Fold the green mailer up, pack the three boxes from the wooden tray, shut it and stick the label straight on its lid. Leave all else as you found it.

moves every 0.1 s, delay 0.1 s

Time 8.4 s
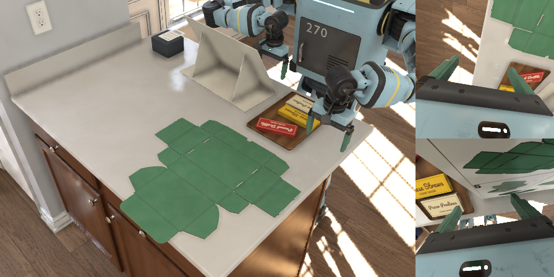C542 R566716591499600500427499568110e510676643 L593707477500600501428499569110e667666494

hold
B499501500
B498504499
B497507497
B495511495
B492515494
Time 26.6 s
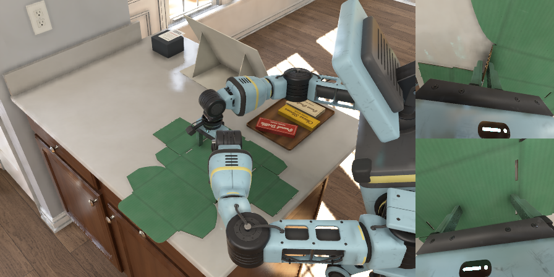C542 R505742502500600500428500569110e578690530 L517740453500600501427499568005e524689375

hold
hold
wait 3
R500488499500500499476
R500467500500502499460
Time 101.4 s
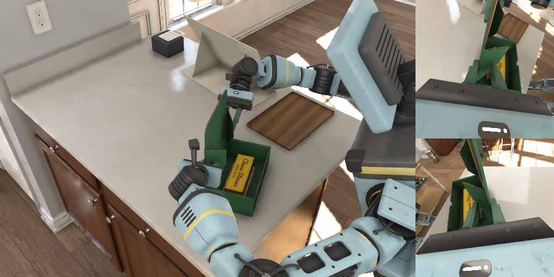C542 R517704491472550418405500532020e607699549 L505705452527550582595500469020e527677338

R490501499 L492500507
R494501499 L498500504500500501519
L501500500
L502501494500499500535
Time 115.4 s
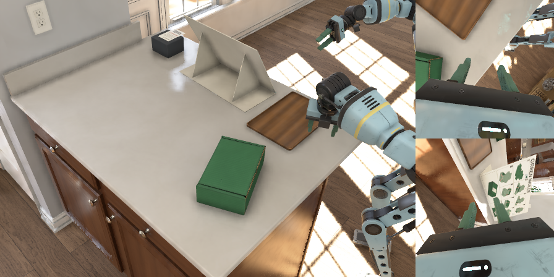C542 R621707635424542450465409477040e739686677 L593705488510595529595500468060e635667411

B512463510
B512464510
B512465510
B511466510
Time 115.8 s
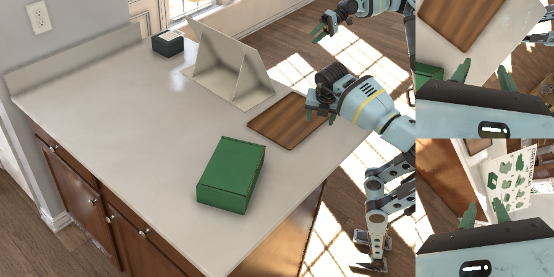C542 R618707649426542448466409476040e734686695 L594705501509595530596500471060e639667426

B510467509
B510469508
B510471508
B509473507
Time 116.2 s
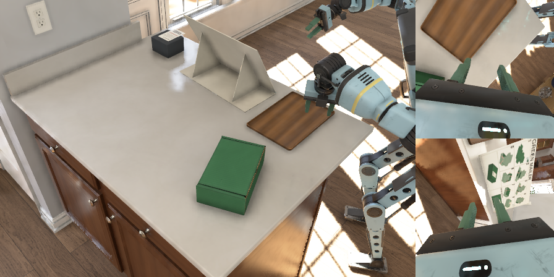C542 R615707661427542446466409475040e730686710 L595705513508595530596500473060e642667439

B508475507
B507477506
B507479506
B506482505
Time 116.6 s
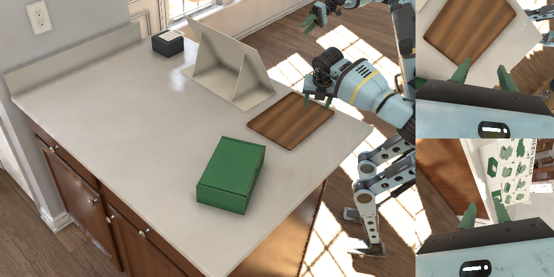C542 R612707670428542444467409474040e726686722 L596705522507595530597500475060e644667449

B505484504
B504486504
B504489503
B503492502
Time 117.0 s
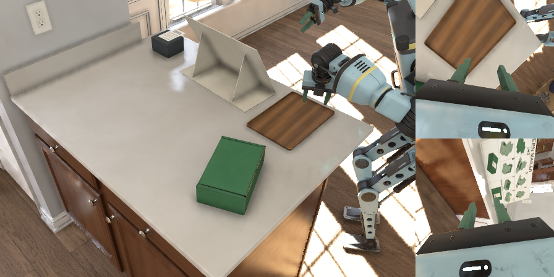C542 R610707676429542443467409474040e723686730 L596705527507595530597500477060e645667456

B502495501
hold
B503498501
B511497503
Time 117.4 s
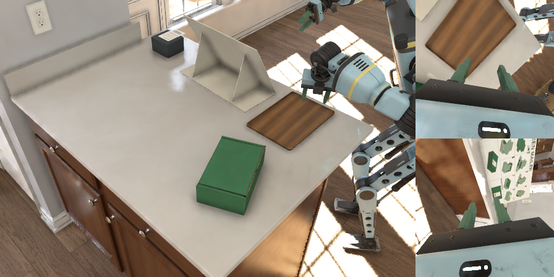C542 R610707678429542443467409473040e722686733 L596705529507595530597500477060e645667458

B522494505
B532491507
B542488509
R498501501 B550486511
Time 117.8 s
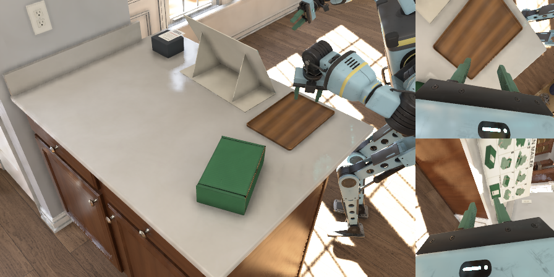C542 R598706681430542442468409473040e713686737 L587705532506595530598500479060e639667461

B556485512
B560484513
B563483513
B563483513
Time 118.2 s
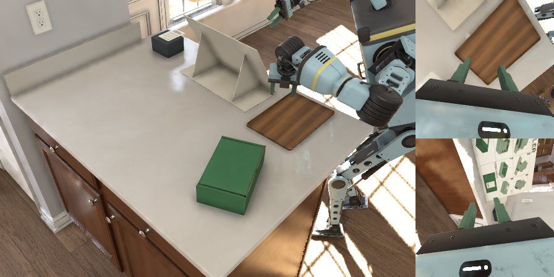C542 R572706689433542439469409472040e685686748 L566705539505595531598500482060e622667470

B560483513
B557484513
B552486512
B545488510
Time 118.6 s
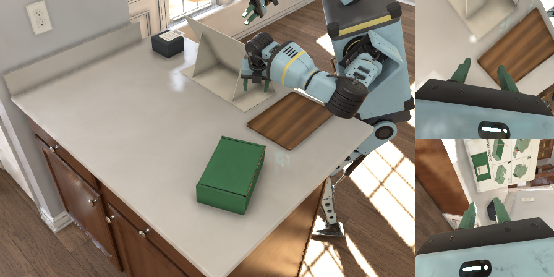C542 R543707696435542437470409470040e653686760 L543705546504595531599500486060e602667479

B536490508
B526493506
B516496503
hold
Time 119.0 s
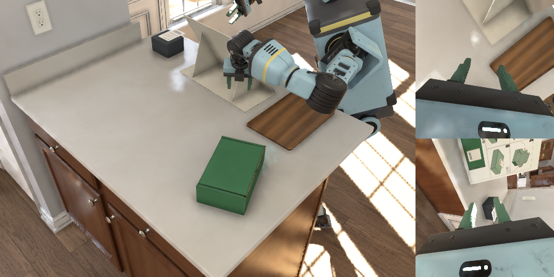C542 R527707699437542435470409470040e634686766 L531705549504595531599500488060e589667484

hold
hold
hold
hold
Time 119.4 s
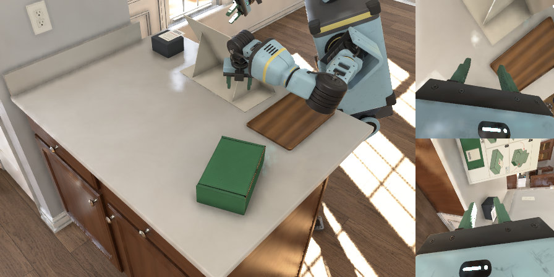C542 R527706699436542435471409470040e632686767 L531705549503595531599500488060e588667485

hold
hold
hold
R478502506
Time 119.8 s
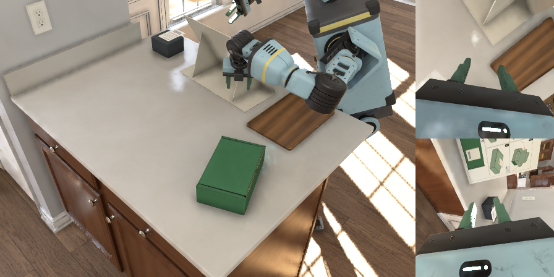C542 R527707699437542435471409470040e632686767 L531705549503595531599500488060e588667485

R455504513
R446505515
R446504515
R447503515e455512484
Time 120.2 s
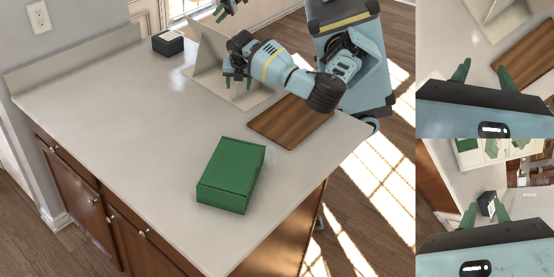C542 R508708704437542435471409470040e619692764 L530705549503595531599500488060e588667485

R448504515e455508481
R447505515501501500500
R448509512
R456522500
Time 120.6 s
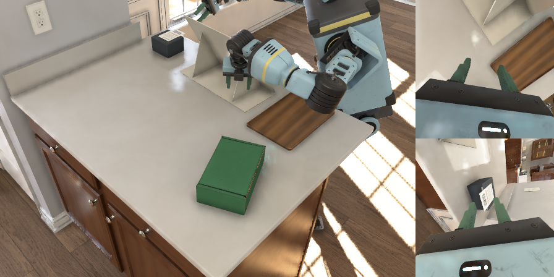C542 R485709710437542435471409470040e599697756 L531705549503595531599500488060e588667485

R467532490500501500500
R482523491
R494508497
hold
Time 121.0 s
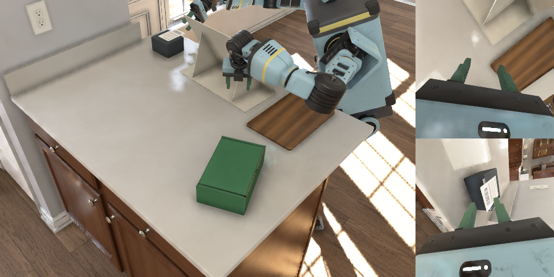C542 R473719707437542435470409470040e586702745 L530705549503595531599500488060e588667485

hold
hold
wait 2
R500500501
hold
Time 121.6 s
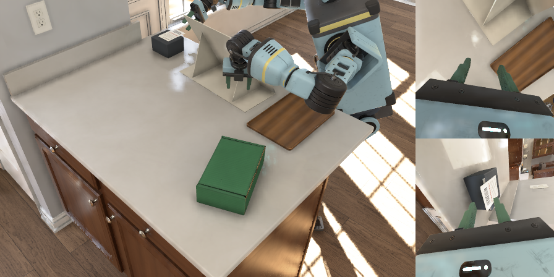C542 R474719708436542435470409470040e586702745 L531705549503595531599500488060e588667485

hold
R500500500
hold
R495502496
R486507488
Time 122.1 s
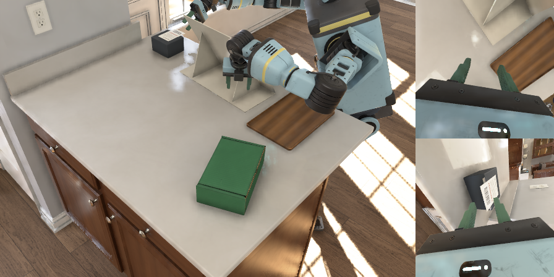C542 R473719708436542435470409470040e586702745 L531705549503595531599500488060e588667485

R479510482
R477511480e478499477
R482508485500500500475
R492503493
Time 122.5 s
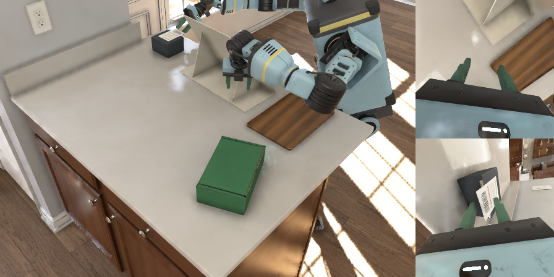C542 R465723700437542435471409470040e578703737 L530705549503595531599500489060e588667485

R499500499500501500463
R500498501
hold
hold
